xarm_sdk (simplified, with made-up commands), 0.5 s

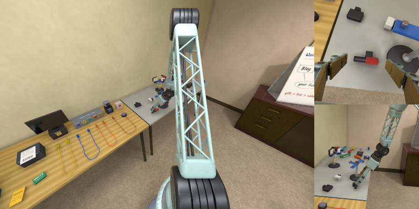R 698 -470 80, 52 0 -85, -2 -100 -1, 123. Camera 43 150 812, 57 -55 -61, -69 -72 0
arm.set_servo_cartesian([697.8, -469.9, 80.1, -179.1, -31.6, -1.7])
arm.set_gripper_position(592)

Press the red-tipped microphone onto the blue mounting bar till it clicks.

arm.set_servo_cartesian([710.1, -470.2, 50.8, -178.9, -31.6, -1.8])
